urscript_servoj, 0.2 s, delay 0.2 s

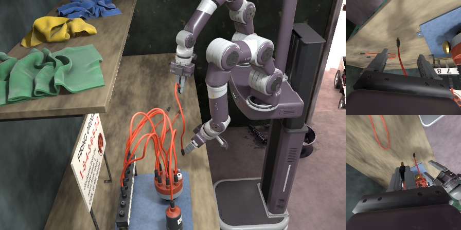R joints -36 12 18 101 0 37 -29, 395 56 1137, 16 12 -98, -90 42 -10, 14. L joints 34 27 39 121 -66 -37 -12, 351 235 957, 43 -38 -82, 67 74 1, 79. Torso joints 815. Base. Camera 409 1219 1831, 2 -81 -58, -100 2 -6
servoj([-0.6313, 0.2170, 0.3203, 1.7667, -0.0019, 0.6375, -0.5137]) # right
rq_move(218) # right
servoj([0.5883, 0.4648, 0.6833, 2.1113, -1.1522, -0.6492, -0.2098]) # left
rq_move(40) # left
set_torso([0.815])
set_base([0.000, 0.000, 0.0000])

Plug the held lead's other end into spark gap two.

servoj([-0.6305, 0.2169, 0.3203, 1.7667, 0.0003, 0.6367, -0.5160]) # right
rq_move(255) # right
servoj([0.5261, 0.6360, 0.6818, 1.9923, -1.1686, -0.6819, -0.1291]) # left
rq_move(133) # left
